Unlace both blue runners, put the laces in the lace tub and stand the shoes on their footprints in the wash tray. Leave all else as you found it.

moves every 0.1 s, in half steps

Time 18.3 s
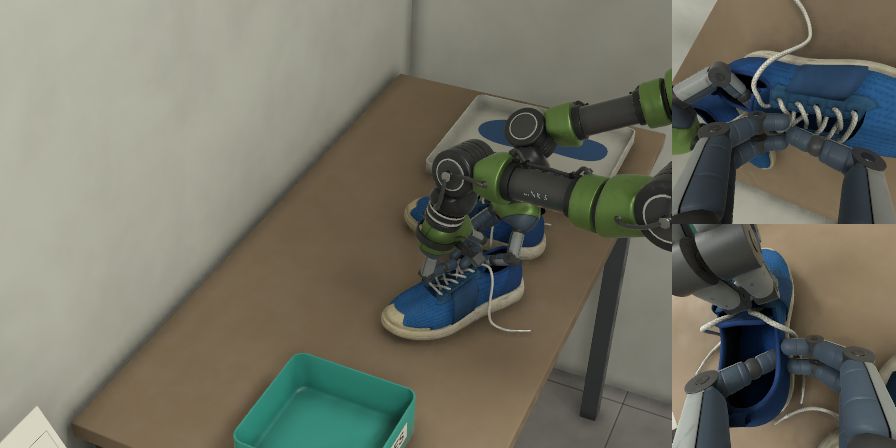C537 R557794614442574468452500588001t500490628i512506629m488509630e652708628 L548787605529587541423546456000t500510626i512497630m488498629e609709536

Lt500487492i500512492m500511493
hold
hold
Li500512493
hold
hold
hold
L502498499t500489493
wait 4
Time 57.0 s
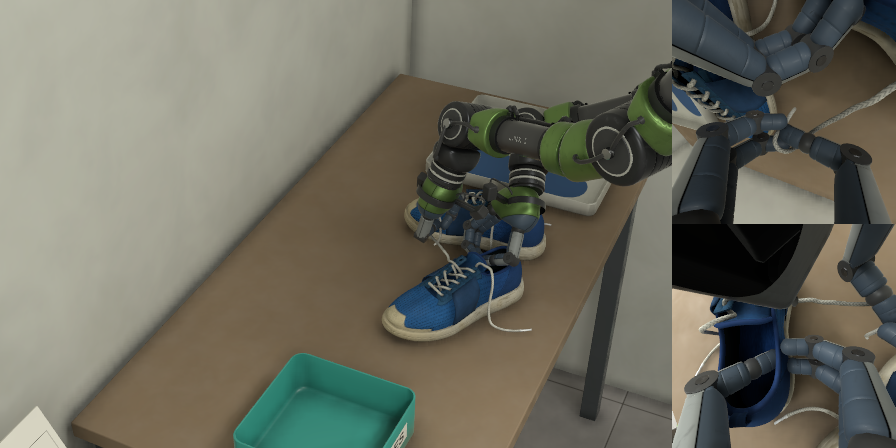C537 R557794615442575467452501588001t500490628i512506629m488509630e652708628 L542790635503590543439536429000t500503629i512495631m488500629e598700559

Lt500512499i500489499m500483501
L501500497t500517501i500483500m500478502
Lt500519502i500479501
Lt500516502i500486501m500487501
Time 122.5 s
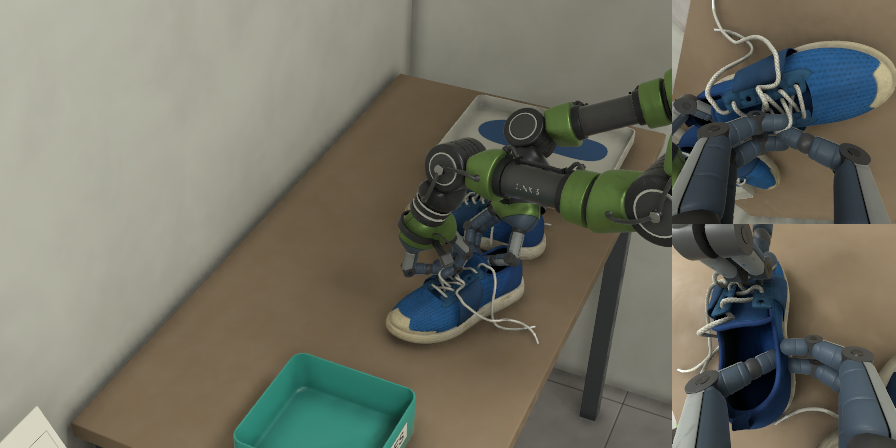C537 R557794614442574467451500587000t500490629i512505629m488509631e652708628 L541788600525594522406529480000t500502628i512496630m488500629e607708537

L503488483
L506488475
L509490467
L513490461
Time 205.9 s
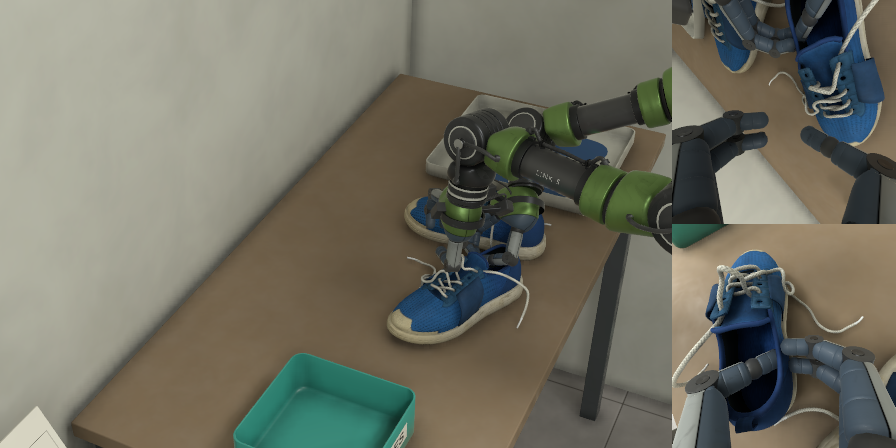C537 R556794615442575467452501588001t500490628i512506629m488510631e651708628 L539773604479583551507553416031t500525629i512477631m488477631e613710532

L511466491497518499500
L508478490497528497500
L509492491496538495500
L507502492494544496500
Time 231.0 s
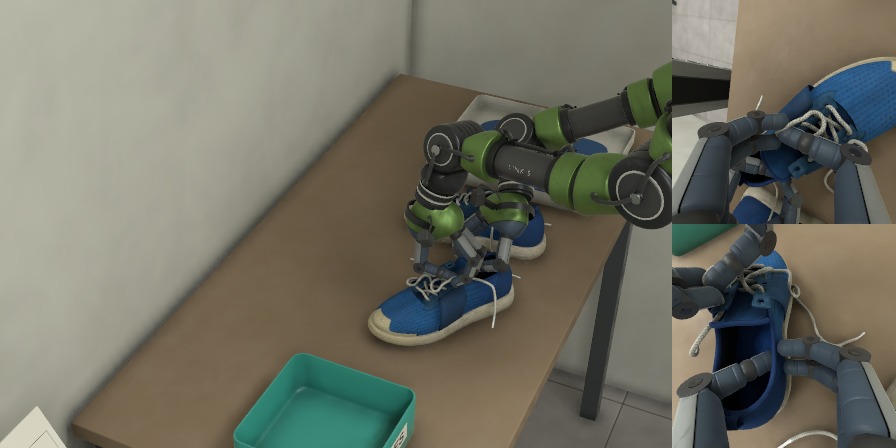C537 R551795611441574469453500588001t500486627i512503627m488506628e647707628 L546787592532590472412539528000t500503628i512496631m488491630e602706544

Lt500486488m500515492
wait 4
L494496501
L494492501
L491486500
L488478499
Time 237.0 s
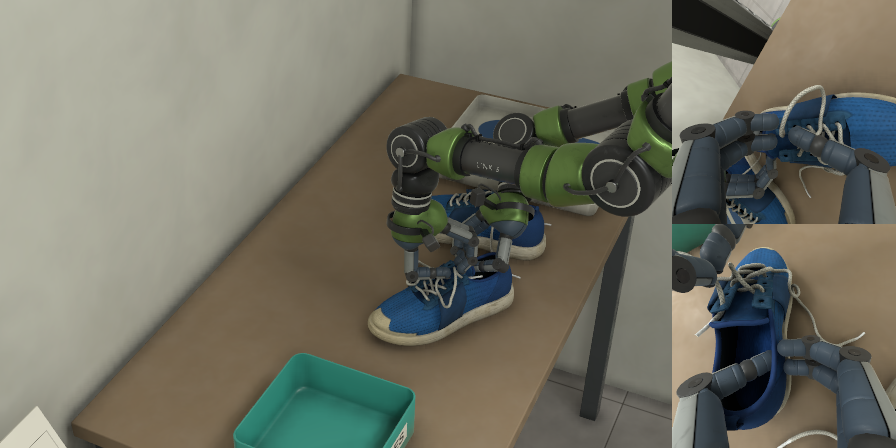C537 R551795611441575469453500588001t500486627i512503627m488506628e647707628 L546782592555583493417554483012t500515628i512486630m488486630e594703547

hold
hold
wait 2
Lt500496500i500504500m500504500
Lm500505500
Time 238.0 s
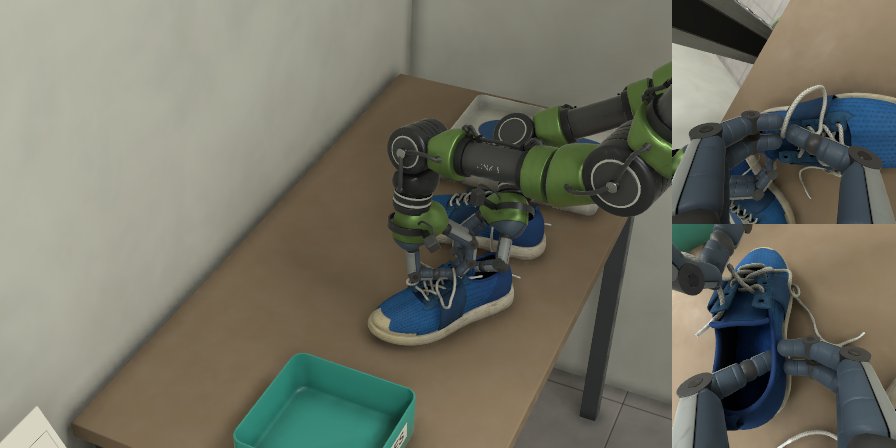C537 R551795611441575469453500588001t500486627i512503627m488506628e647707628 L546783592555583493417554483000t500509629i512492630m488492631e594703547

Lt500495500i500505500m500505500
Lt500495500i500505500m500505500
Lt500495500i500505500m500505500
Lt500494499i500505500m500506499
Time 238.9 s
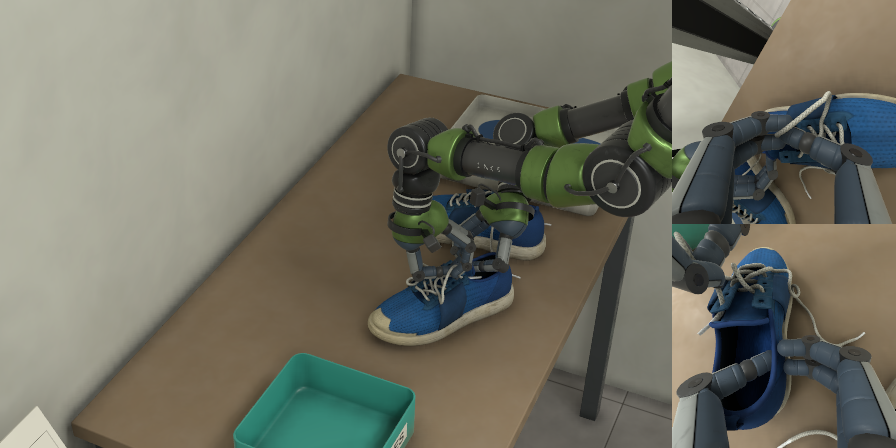C537 R551795611441575469453500588001t500486627i512503627m488506628e647707628 L546782592555583493417554483000t500504629i512500629m488496631e594703547

L497484497t500484487
L493478494i500510493
L489470494
L488462492
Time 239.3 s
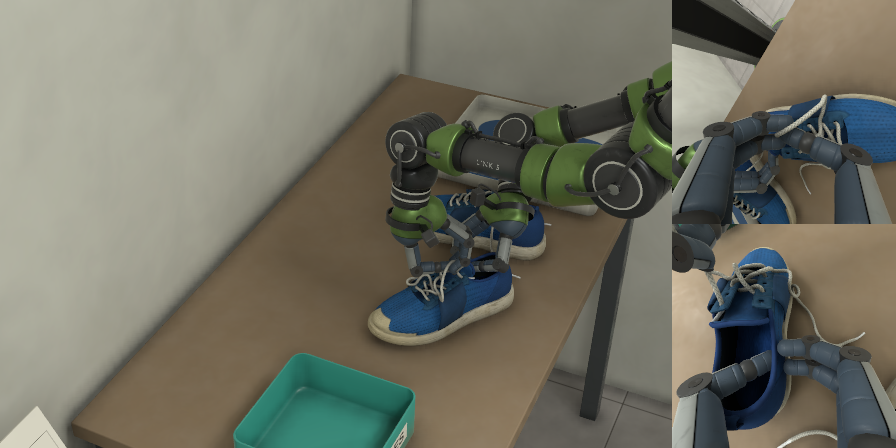C537 R551795611441575469453500588001t500486627i512503627m488506628e647707628 L545779592555583493417554483000t500504629i512500629m488496631e594703546

L485452491
L483442488
L484434485
L485428481
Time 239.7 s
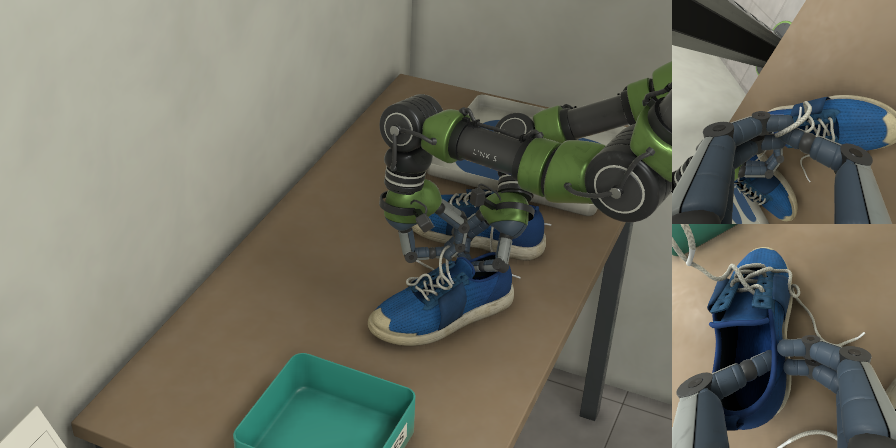C537 R551795611441575469453500588001t500486627i512503627m488506628e647707628 L542770590555583493417553483000t500504629i512500629m488496631e595704545

L487422477
L490422474
L495440478
hold
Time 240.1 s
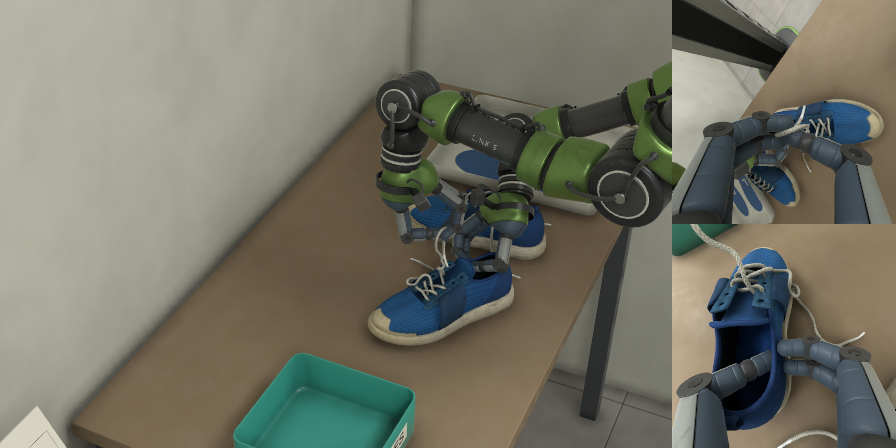C537 R551795611441575469453500588001t500486627i512503627m488506628e647707628 L541759586555583494417553483000t500504629i512500629m488496631e595704543

hold
hold
hold
hold
L516522467502488505500
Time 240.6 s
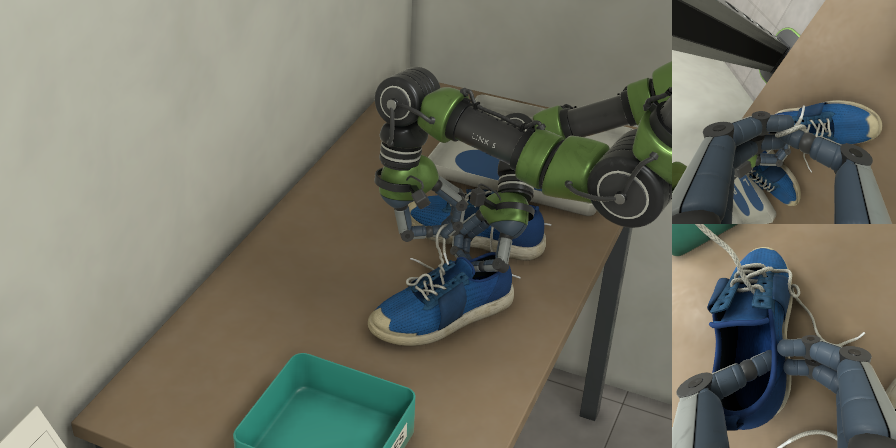C537 R551795611441575469453500588001t500486627i512503627m488506628e647707628 L541758586555583493417553483000t500504629i512500629m488496631e595704543

L530546436505478511500
L548570412508468514500
L560578414509466516500
L570584431509468516500
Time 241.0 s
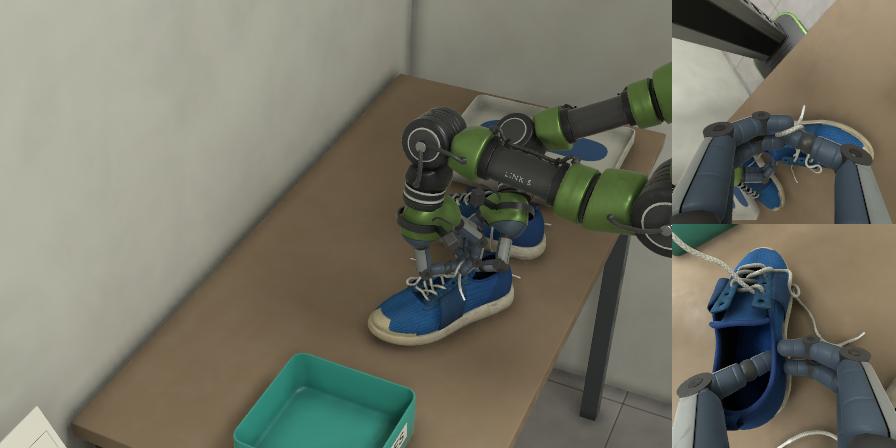C537 R551795611441575469453500588001t500486627i512503627m488506628e647707628 L546767575550586504417549473000t500504629i512500629m488496631e607709533

L580586453507472515500
L588588480506476513500
L591586503505480511500
L597586524504482509500
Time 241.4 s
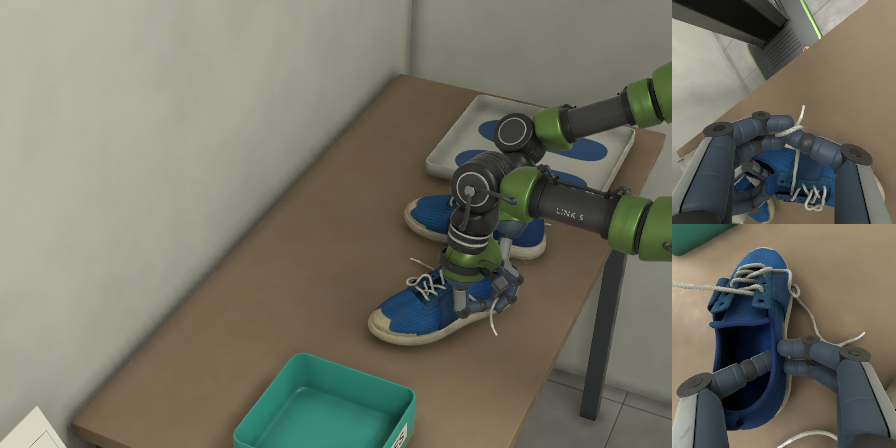C537 R551795611441575469453500588001t500486627i512503627m488506628e647707628 L559781570542590514418544463000t500504629i512500629m488496631e622711524

L593582535505486506500
L570560530503490503500
hold
L520514506
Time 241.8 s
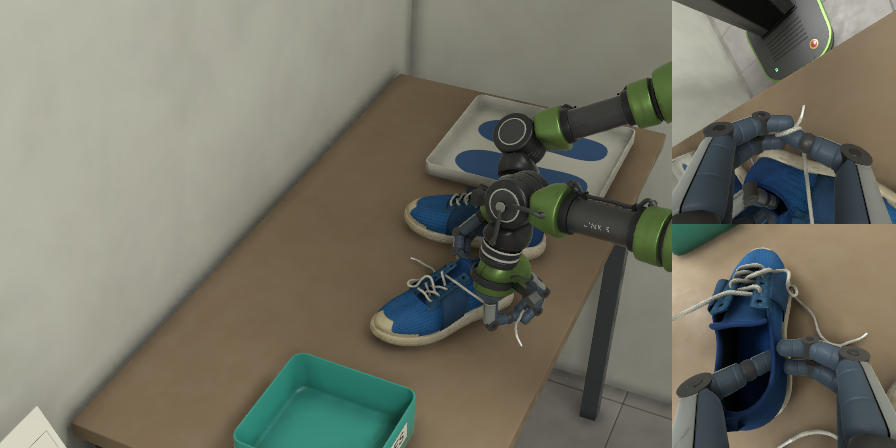C537 R552795611442575468453501588001t500486627i512502627m488506629e646707628 L570791575538591518420543458000t500504629i512500629m488496631e627711520

hold
hold
hold
hold
hold
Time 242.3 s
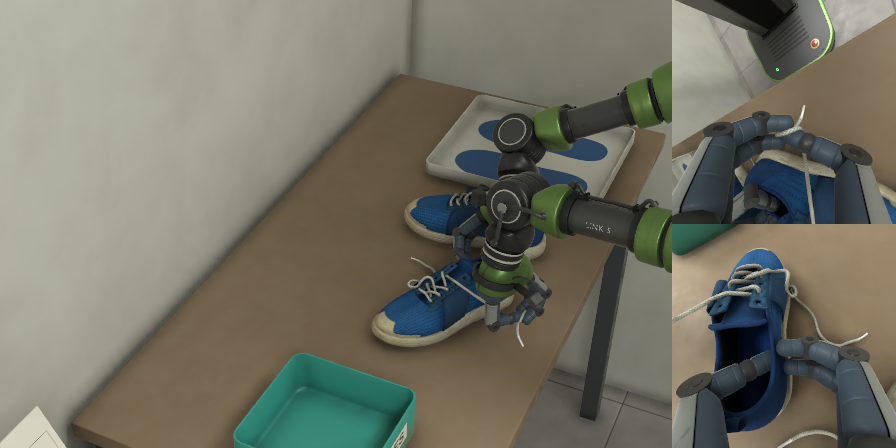C537 R552795611442575468452501588001t500486627i512502627m488506629e646707628 L571791575538590519420543458000t500504629i512500629m488496631e628711519

Lt500485488i500509494m500514491
Lt500494493i500500498m500505495
L502502499t500511499i500489500m500490499
Lt500518501i500477502m500484500
L502500499t500518502i500479502m500483501
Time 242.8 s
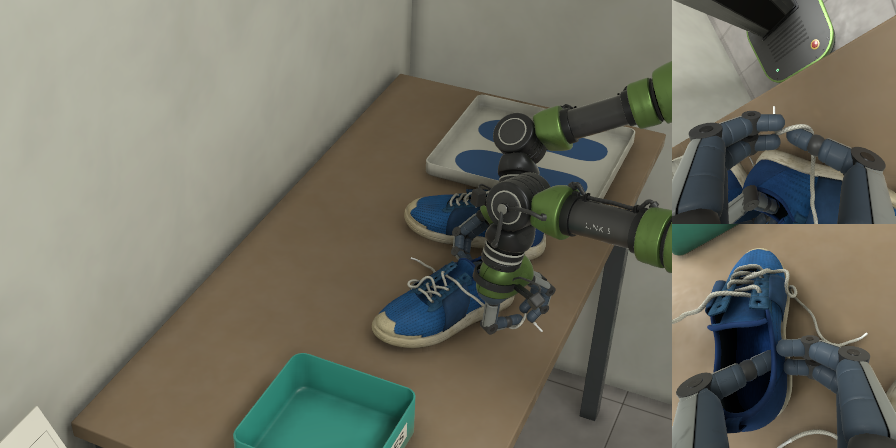C537 R552795611441574468453500588001t500486627i512502627m488506629e647707628 L571792575539590518420543458011t500515629i512487630m488486630e628711519

Lt500519502i500483502m500484501
Lt500509500m500491500
Lt500504500
hold
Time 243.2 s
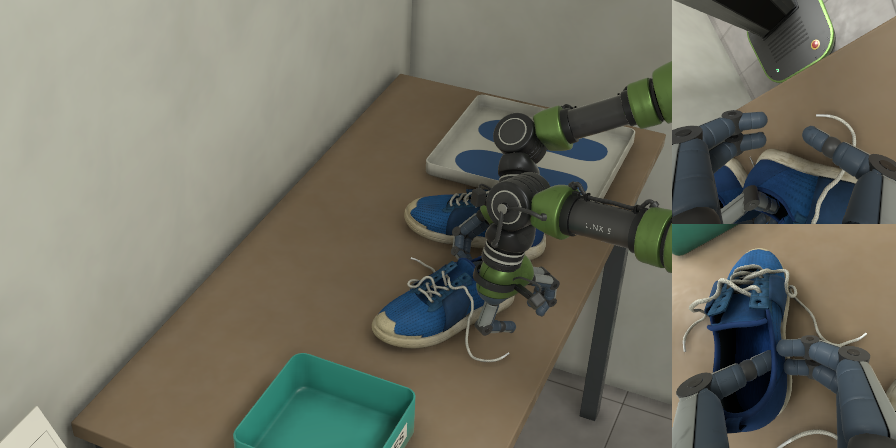C537 R552795611441574468453500588001t500486627i512502627m488506629e647707628 L571792575539590518420543458035t500527629i512475631m488475631e628711519

hold
hold
L501500502
L502494504
L502482505
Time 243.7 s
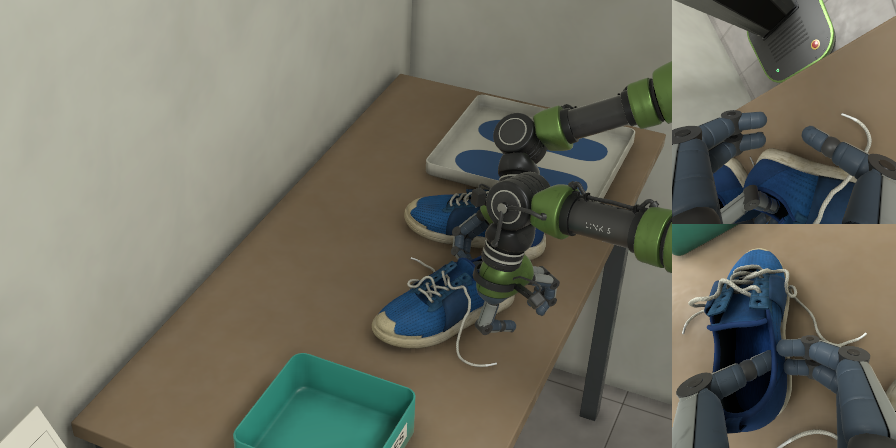C537 R552795611441574468453500588001t500486627i512502627m488506629e647707628 L571791575539590518420543458034t500526629i512475631m488475631e628711519

L498466505
L482452513
L462442522
L437440540502500499500
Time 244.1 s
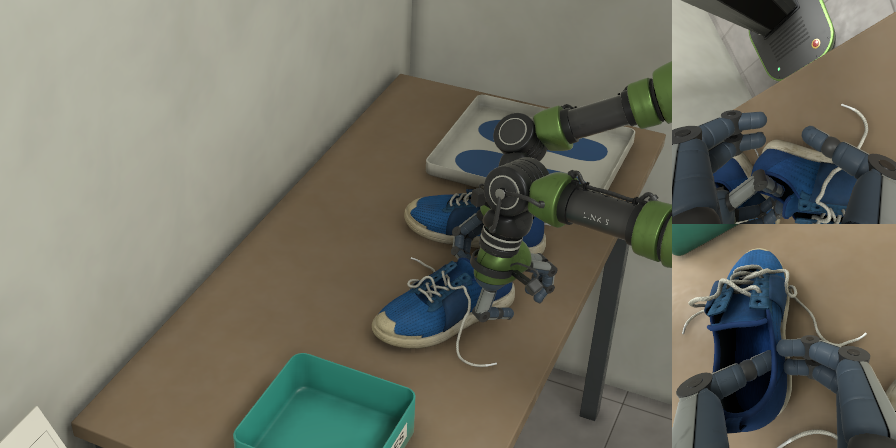C537 R552795611441574468453500588001t500486627i512502627m488506629e647707628 L570786577539590518420543458034t500526629i512475631m488475631e627711520

L418446552501500497500
L405456562503502497500
L399468568
L395480569503502497500
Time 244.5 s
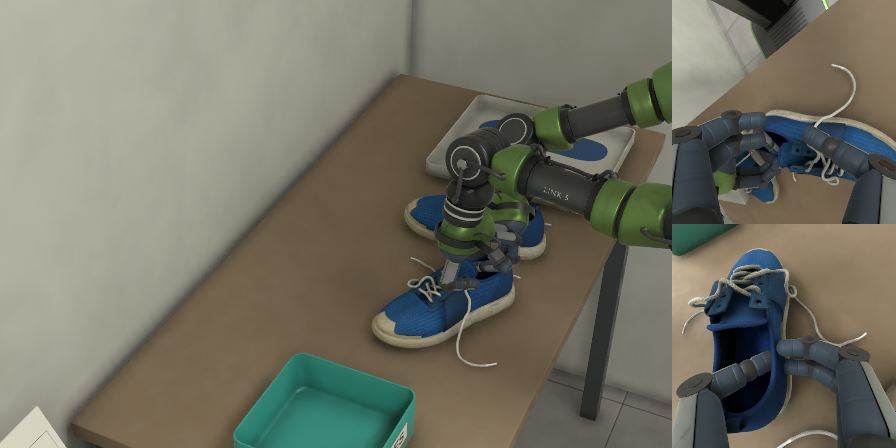C537 R552795611441574468453500588001t500486627i512502627m488506629e647707628 L555778586540589519420545459034t500526629i512475631m488475631e615710530

L394486572
L392490573503500497500
L399492568
L429494547
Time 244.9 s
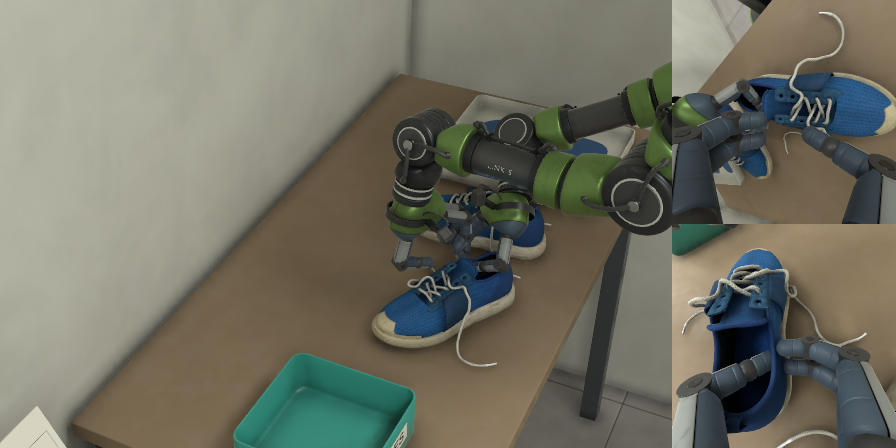C537 R552795611441574468453500588001t500486627i512502627m488506629e647707628 L539776597542588520421547460034t500526629i512475631m488475631e597705542

L461496526
L486498508500500500500
hold
hold
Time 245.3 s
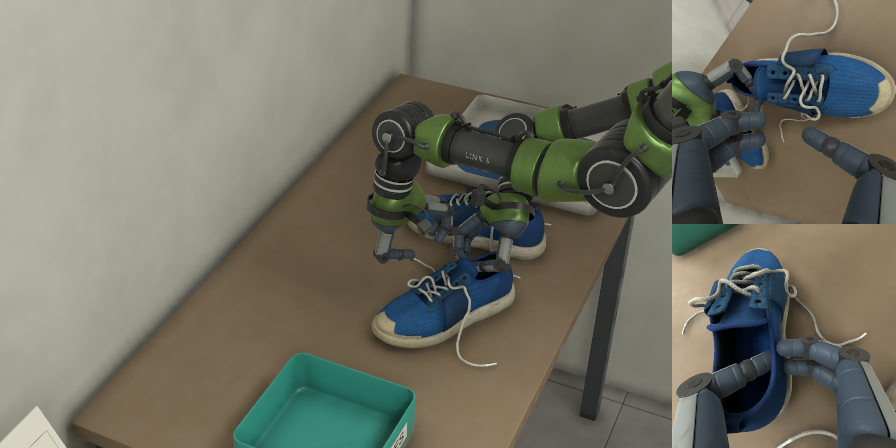C537 R552795611441574468453500588001t500486627i512502627m488506629e647707628 L534775601543588520421547460034t500526629i512475631m488475631e592703546

L502500499501502502500t500499500i500501500m500501500
L508508490500514504500t500491500i500510500m500509500
L519516478498528510500t500488500i500512500m500512500
L525522469497540512500t500498499i500502499m500502499
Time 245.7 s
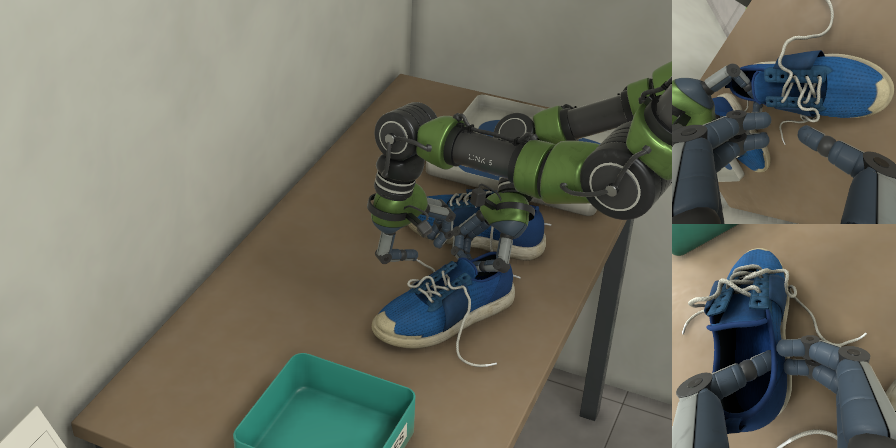C537 R552795611441574468453500588001t500486627i512502627m488506629e647707628 L534776599542589518418546465022t500520630i512482631m488481631e594703545

L530524465497546512500t500492496i500506497m500506498
L530526465497546512500t500499499i500502499m500501499
L529526467497544512500t500491497i500508498m500507498
L527530472499536512500t500488494i500510496m500510496
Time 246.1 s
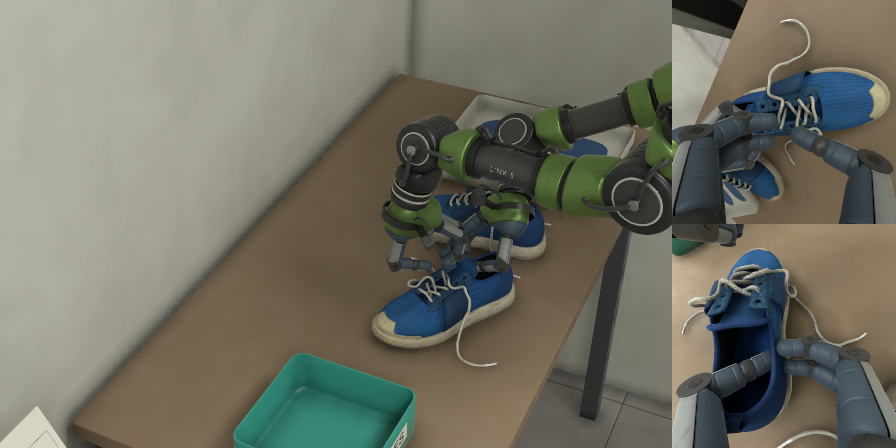C537 R552795611441574468453500588001t500486627i512502627m488506629e647707628 L539780594539592506409539486012t500515627i512486629m488485629e600706541

L524534480500526509500t500501501i500500501m500500501
L521538488t500497499i500503499m500504499
L517540494t500506505i500496503m500497503
L513530499
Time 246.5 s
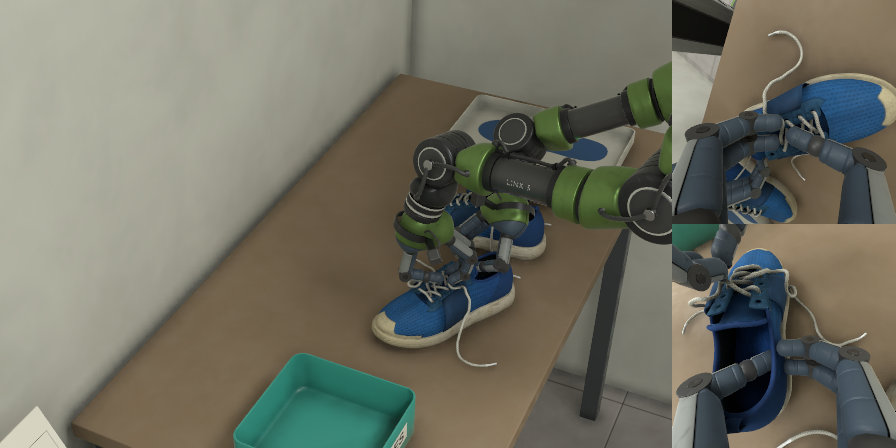C537 R552795611441574468453500588001t500486627i512502627m488506629e647707628 L542786591535593501407535496004t500511626i512490629m488489628e604708538

Li500497502
hold
L502502499
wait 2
Lt500501501
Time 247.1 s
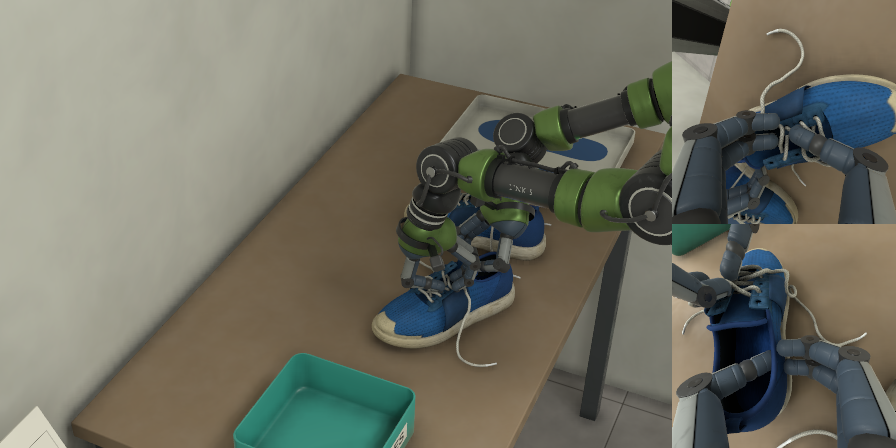C537 R552795611441574468453500588001t500486627i512502627m488506629e647707628 L543788591535594502407535496009t500514629i512487630m488487630e605708538

Lt500497500i500504500m500504500
Lt500496500i500505500
Lt500495500m500505500
Lt500495500i500505500m500505500
Lt500495500i500505500m500505500
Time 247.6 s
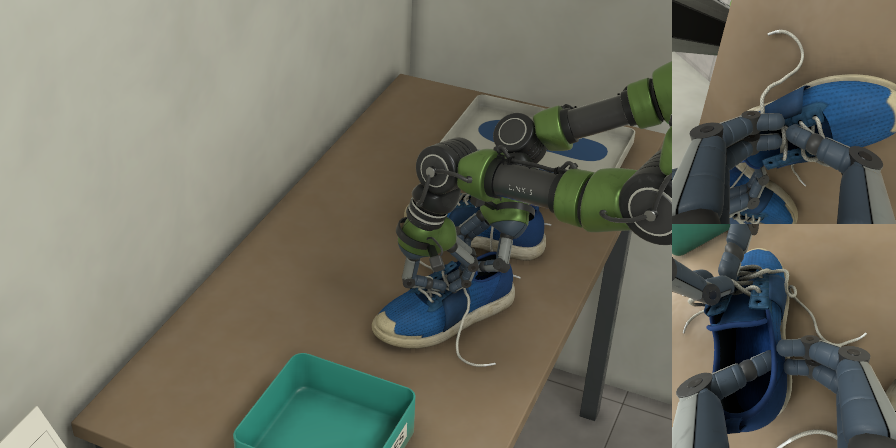C537 R552795611441574468453500588001t500486627i512502627m488506629e647707628 L543788591535594502407535496001t500510630i512492630m488492630e605708538

Lt500499500i500505500m500505500
Li500505500m500505500
Li500505500m500506499
Lt500496498i500502499m500502498
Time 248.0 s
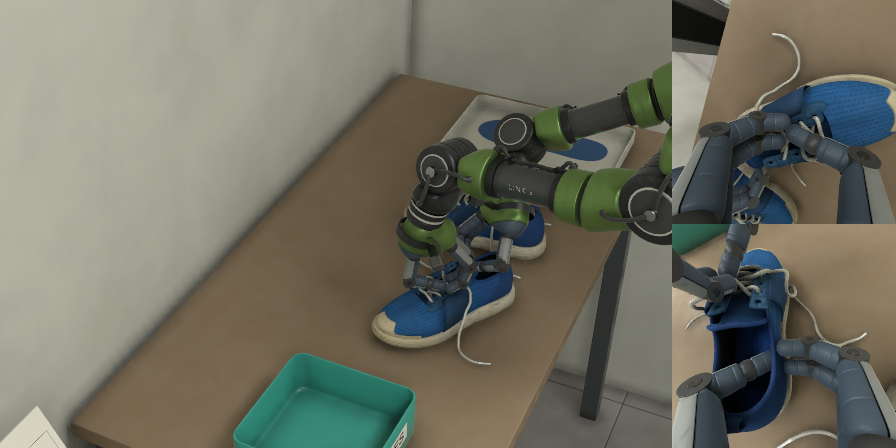C537 R552795611441574468453500588001t500486627i512502627m488506629e647707628 L543788591535594502407535496000t500510630i512498631m488496631e605708538

Lt500489493i500505496m500507495
Lt500483488i500509493m500511492
Lt500482487i500510492m500513491
Lm500512492
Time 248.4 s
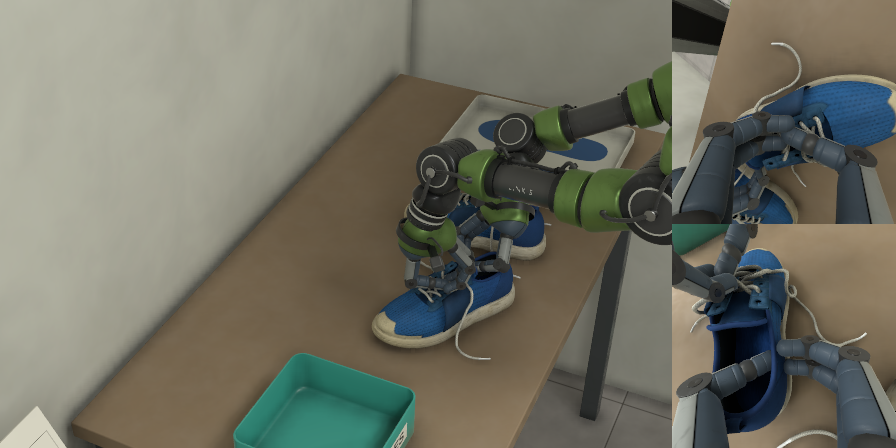C537 R552795611441574468453500588001t500486627i512502627m488506629e647707628 L543789591535594502407535496000t500505627i512501628m488497629e605708538

Li500508495
Lt500486490i500508495m500512493
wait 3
L503498503500502500500
L512494512500512500500
L522490525500524500500
L532490536500532500500
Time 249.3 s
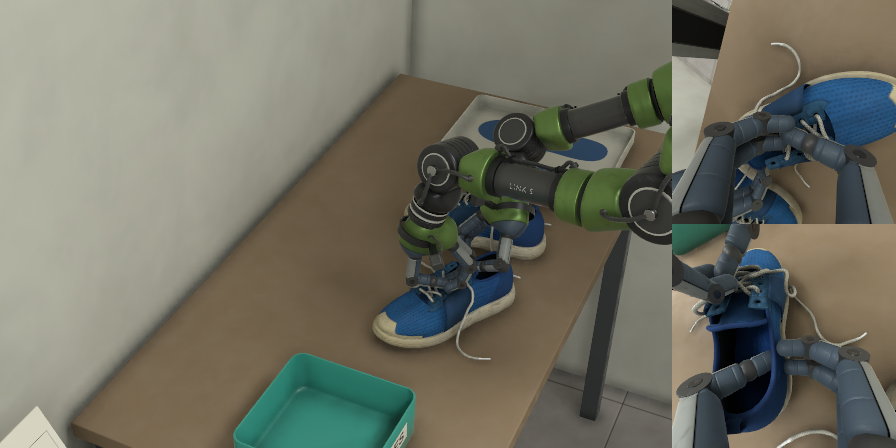C537 R552795611442575468453500588001t500486627i512502627m488506629e647707628 L544788591535594499406535501000t500506628i512501628m488498630e605708538

L538492544502534499500i500508495
L533498540502526499500t500485489
L526500534
hold
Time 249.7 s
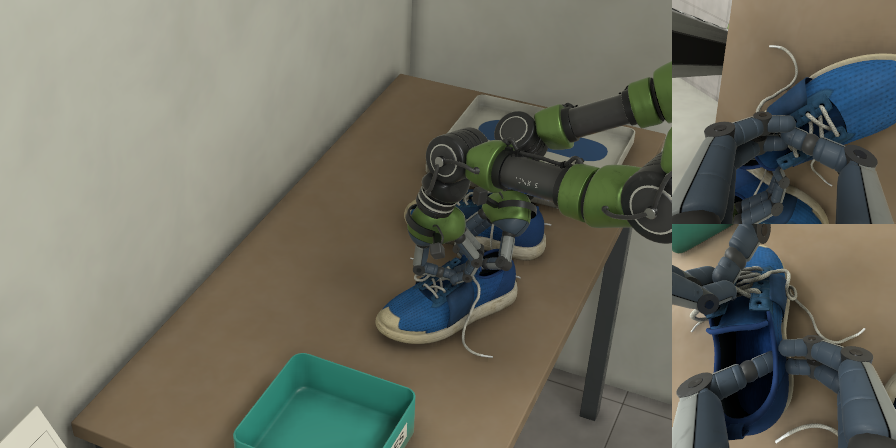C537 R553795612442575468452501588001t500487625i512504627m488507629e647707628 L547787594535594493407535514000t500506628i512502628m488498629e606708539

hold
R493512490
hold
Li500508495
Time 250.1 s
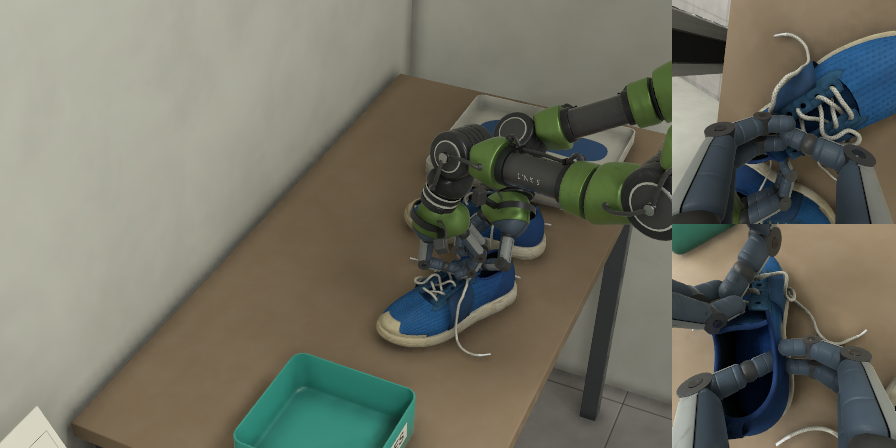C537 R552795612442575467452501588001t500487625i512503628m488507629e647707628 L549787598535593494408536516000t500505627i512502628m488498629e606708540

hold
hold
L498500496
hold
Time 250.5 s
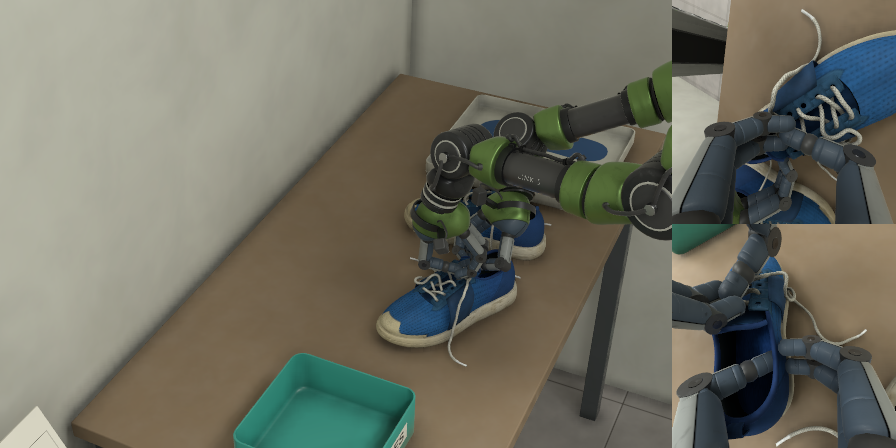C537 R552795612442575468452501588001t500487625i512503628m488507630e647707628 L549787598535594494408535516000t500504627i512502628m488498629e606708540

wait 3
Lt500487491
Lt500495495i500500498m500503497
Lt500510501i500485502m500489501
Lt500519502i500480502m500479501
Lt500520503i500476503
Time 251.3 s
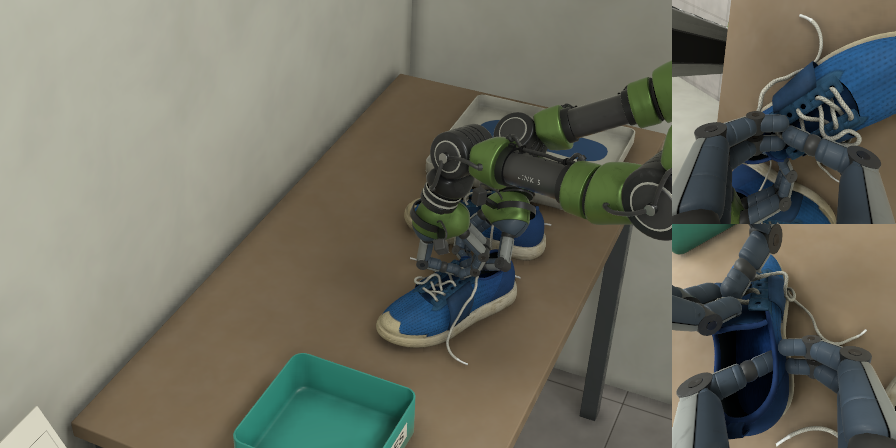C537 R552795612442575468452501588001t500487625i512503628m488507630e647707628 L549787597535594494408535516003t500511627i512492629m488491629e606708540

Lt500518502i500482502m500482501
Lt500514501i500490501
Lt500513502m500490502
L496502502m500492502
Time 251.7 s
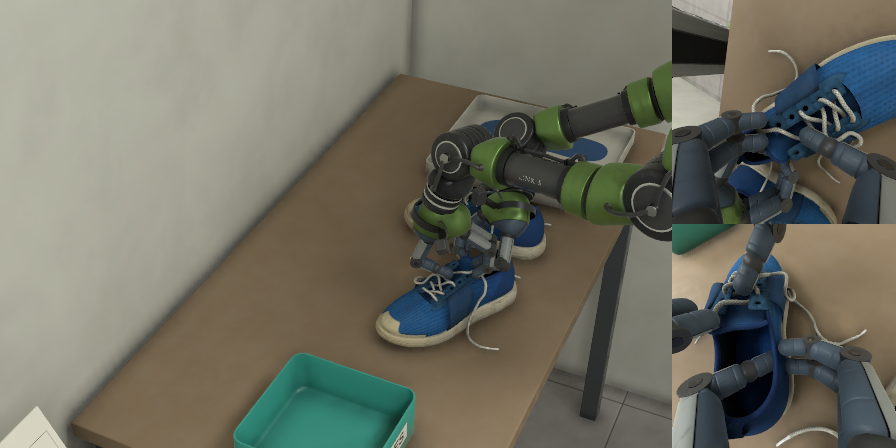C537 R552795612442575468453501588001t500487625i512503628m488507630e646707628 L549787597535593494408536516031t500524628i512475631m488477629e606708540

Lt500510503
Lm500493503
Lt500510503
L497498503m500494504
L499486503t500510503
L499470503500498500500
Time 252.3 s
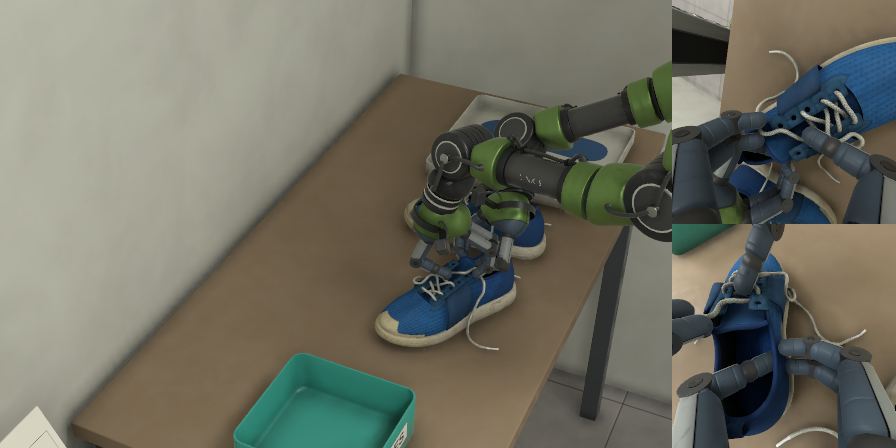C537 R552795612442575468453501588001t500487625i512504628m488507630e646707628 L550787597535593494408536515037t500528629i512475631m488471631e606708539

L491456504500492500500t500505502i500501500m500499500
L485452505501482497500t500494498i500504498m500506497
L479460503500470496500t500483493i500509496m500512495
L477468502499462494500t500478489i500513495m500515494
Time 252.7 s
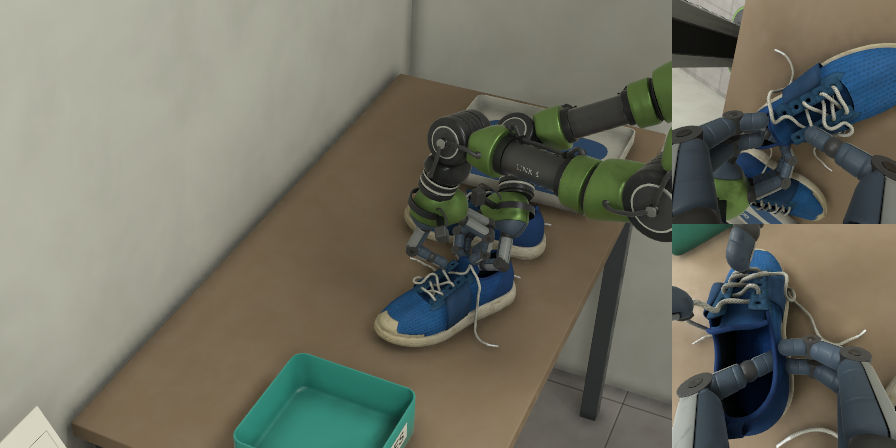C537 R552795612442575468453501588001t500487625i512503628m488507630e647707628 L548781598536593496407536510038t500529630i512477630m488473631e606708539

L473476503499456492500t500500501i500497501m500500501
L471482504500454491500i500493503
L469488505500452491500
L469494503500452491500
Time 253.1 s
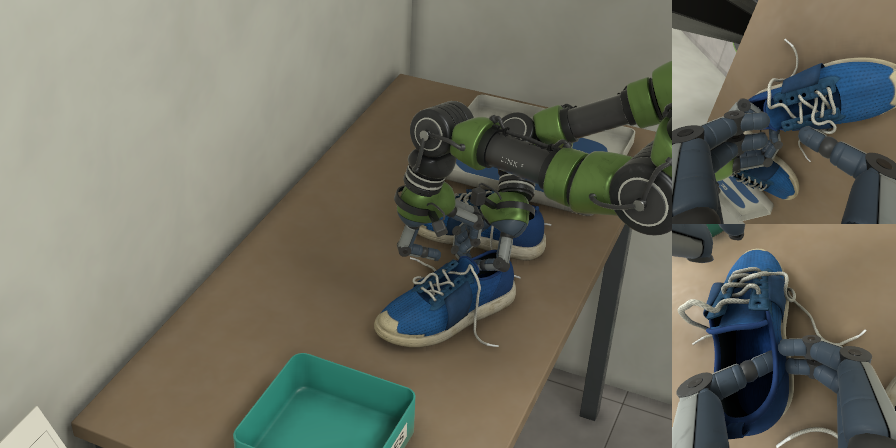C537 R552795612442575468453501588001t500487625i512503628m488507630e647707628 L543777599540591507410541485031t500524629i512477630m488476630e602707542

L469496503499452492500m500499500
L467496504499452492500
L467496504499452492500
L469498503499454492500
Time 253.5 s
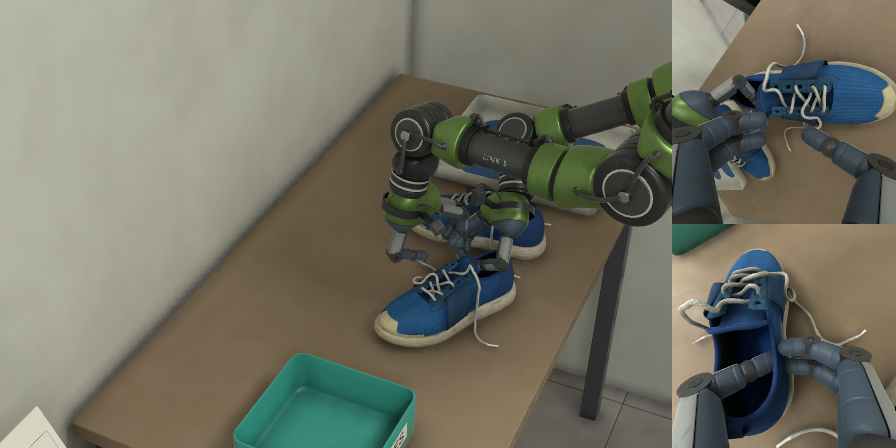C537 R552795612442575468453501588001t500487625i512504628m488507630e647707628 L539776600541590516418544464033t500526629i512476631m488475631e597705544

L477498502499466494500
hold
hold
hold
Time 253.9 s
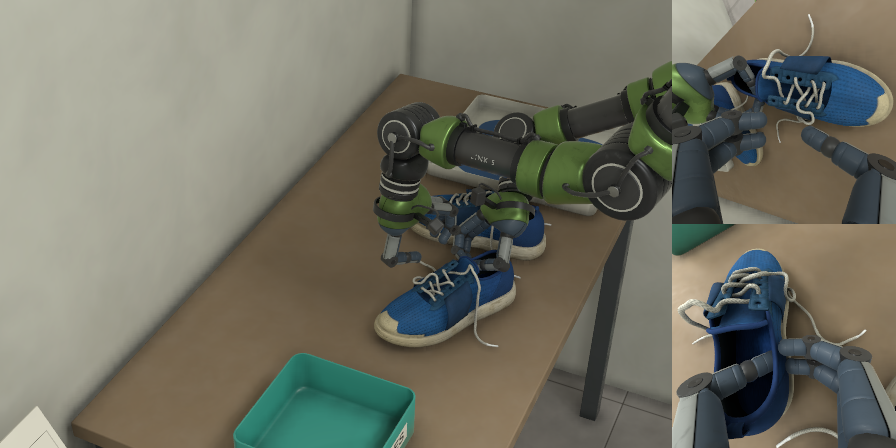C537 R552795612442575468453501588001t500487625i512504628m488507630e647707628 L535776600541588523427547450033t500526629i512475631m488475631e594703545

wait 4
L499500498
hold
hold
L510512493507498515500t500492500i500508500m500508500
L519524489514494531500t500488500i500512500m500512500
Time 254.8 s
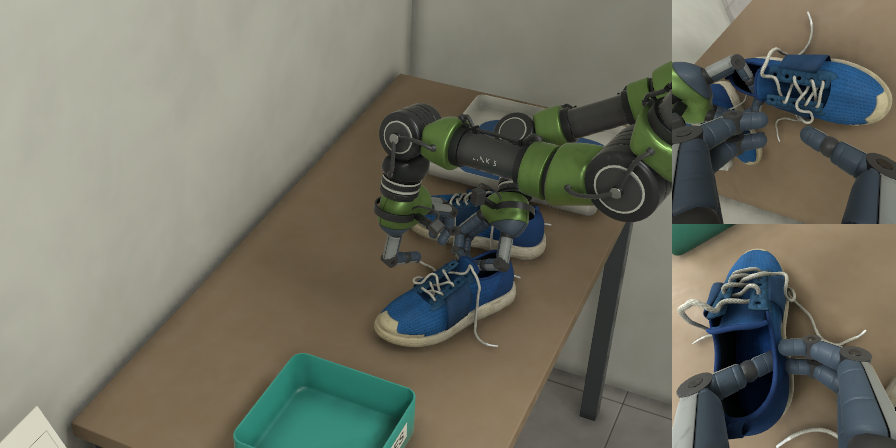C537 R552795612442575468453501588001t500487625i512503628m488507630e647707628 L535776600539589524426546450031t500525629i512476631m488476631e594704545

L531534486519492542500t500488500i500512500m500512500
L531534486521492546500t500498499i500502499m500502499
L529536491517494538500t500492496i500506497m500506497
L521538497513496529500t500498499i500502499m500502499
